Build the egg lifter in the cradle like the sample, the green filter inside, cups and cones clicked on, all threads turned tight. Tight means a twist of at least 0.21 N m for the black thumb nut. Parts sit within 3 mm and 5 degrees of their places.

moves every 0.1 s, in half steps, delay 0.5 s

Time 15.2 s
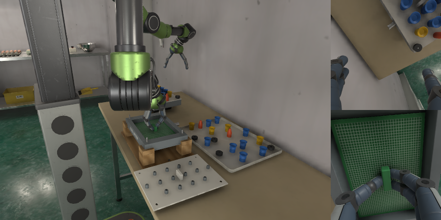C523 R488613469492600496410491458008t500488645i512513646m488513646e479542378 L518574617500600500402499518126t500575645i512426647m488426647e476505552

Rt500501500i500499500m500499500
Rt500499500i500501500m500501500
R498502498500500500500t500497500i500503500m500503500
Rt500497500i500504500m500504500
R498496498t500491500i500508500m500508500
R498476498t500490500i500506500m500506500
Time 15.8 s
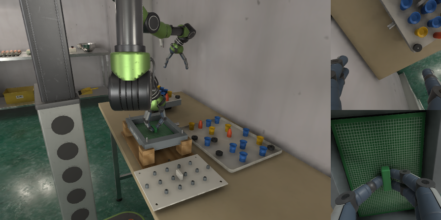C523 R488613469492600496409491459009t500487645i512514647m488514647e479542378 L518574617500600500402499518126t500575645i512426647m488426647e476505552

R503450494500502500500
R518420479500512500500t500497500i500502500
R538402458500526502500
R566408427502548502500
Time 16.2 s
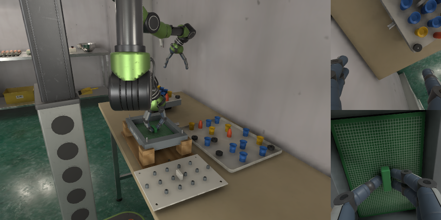C523 R488614469492600496409491459015t500485645i512517647m488517647e479542378 L518574617500600500402499518126t500575645i512426647m488426647e476505552

R589426400504564503500
R607452379504578503500
R615470370504584503500
R618482367504588503500
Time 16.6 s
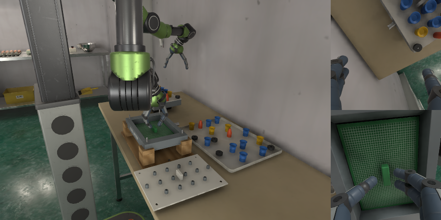C523 R489605468492600497408491462029t500476645i512522647m488522647e478541375 L518574617500600500402499518126t500575645i512426647m488426647e476505552

R618490365502588500500
R616496365502590500500
R614500362502590498500
R613502358504592499500
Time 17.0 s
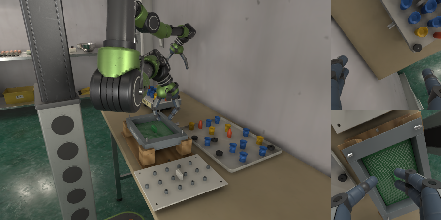C523 R507593450489599503401489501029t500476645i512522647m488522647e466537367 L518574617500600500402499518126t500575645i512426647m488426647e476505552

R610502353504594499500
R604502350504598499500
R603500348503598496500
R599502345503600496500
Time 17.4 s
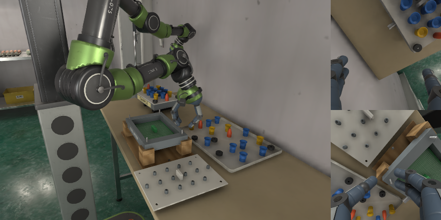C523 R523592432490599510411487543029t500476645i512523647m488522647e449537377 L518574617500600500402500518126t500575645i512426647m488426647e476505552

R595502344501600496500
R591500344501602496500
R589500343501602496500
R585500345501602494500
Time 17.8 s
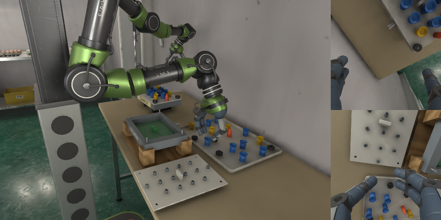C523 R541592410497599517444484582029t500476645i512523647m488522647e451540396 L518574617500600500402500518126t500575645i512426647m488426647e476505552

R583500344501602494500
R581500346499602494500
R578498348499602496500
R571498352499598496500
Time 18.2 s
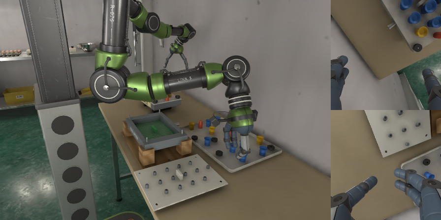C523 R557592386508598517496483598029t500476645i512523647m488522647e469544402 L518574617500600500402500518126t500575645i512426647m488426647e476505552

R565498363497592495500
R551498387497576495500
R538496415496558497500
R521496449498534498500
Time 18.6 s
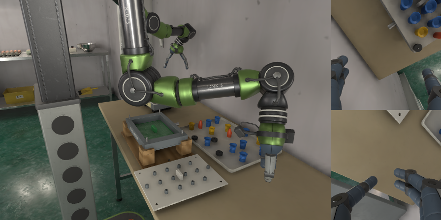C523 R573593358520597509555481581029t500476645i512523647m488522647e490544396 L518574617499600500402499518126t500575645i512426647m488426647e476506552

hold
hold
hold
hold
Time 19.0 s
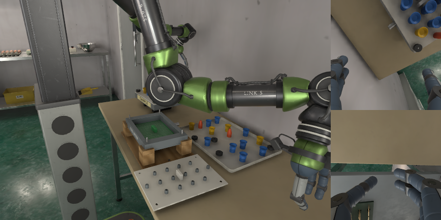C523 R583593339524597498585480549029t500476645i512523647m488522647e507539387 L518574617499600500402499518126t500575645i512426647m488426647e476506552

hold
B499502500
B497509500
B494519500
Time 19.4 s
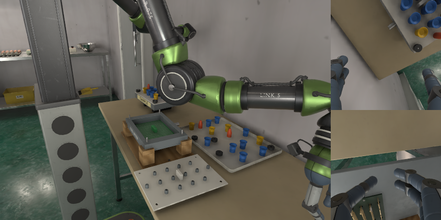C523 R585592336524597496588480543029t500476645i512523647m488522647e509538385 L518574617499600500402499518126t500575645i512426647m488426647e476506552

B491529500
B489537499
B486545499
L493500503 B484552500
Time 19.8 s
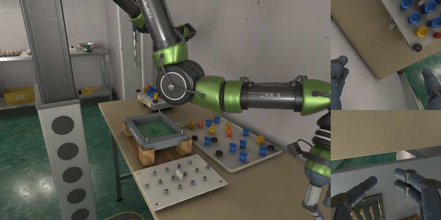C523 R584593336524597496588480543029t500476645i512523647m488522647e508538386 L518574617499600501402499518126t500575645i512426647m488426647e475506553

B482558500
B481561499
B480563499
B479564499
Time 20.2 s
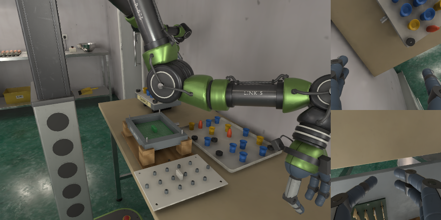C523 R572593347524597496588480543029t500476645i512523647m488522647e496538397 L506574628499600500402499518126t500575645i512426647m488426647e463506564

B480564500
B481563500
B482559500
B483554499
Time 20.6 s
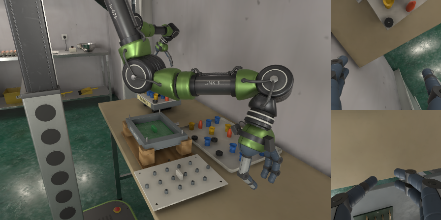C523 R551592366524597496588480543029t500476645i512523647m488522647e476538415 L486574647499600500402499518126t500575645i512426647m488426647e443506582

B485547499
B487540499
B490532500
B493523500
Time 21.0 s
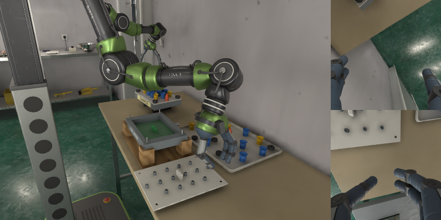C523 R532592383524597496588480543029t500476645i512523647m488522647e455538435 L467574664500600500402500518126t500575645i512426647m488426647e423506602

B496513500
hold
hold
hold
